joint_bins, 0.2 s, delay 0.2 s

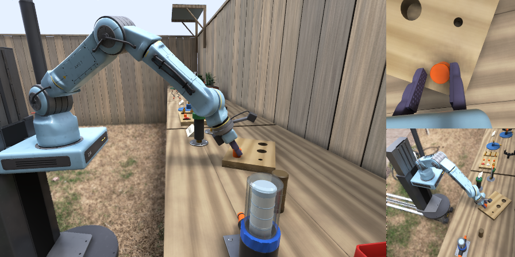R joints 32 55 14 79 1 20 143, 723 -249 47, 53 -1 -85, 0 -100 1, 38. Torso joints 507. Camera 508 -841 304, 11 95 -28, 99 -12 -1

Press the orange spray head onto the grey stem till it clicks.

128 128 128 128 128 128 128 69 128
